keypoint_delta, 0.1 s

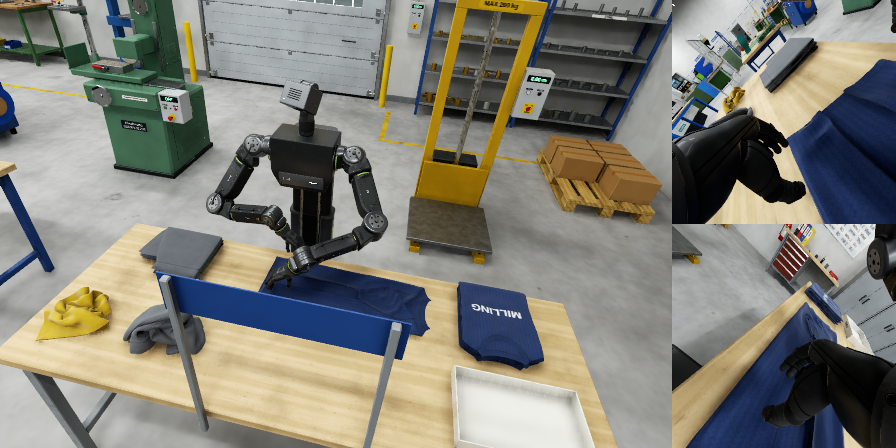R -101 1063 1253, -1 100 0, 98 1 -20, 48, tips 13 9 104, 18 70 105, 4 70 105, -11 71 102, -23 72 92. L -141 1062 1044, 0 100 0, 98 0 -19, 48, tips 12 -9 104, 18 -70 105, 3 -70 105, -10 -70 102, -24 -72 91. Base. Camera 1155, 4 58 81, 100 -7 0

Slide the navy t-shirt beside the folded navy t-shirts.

R500500501504499498496500500t500500500i500500500m500500500r500500500 L500500501504499498495499500t500501500i500500500m500500500r500500500 B494463501
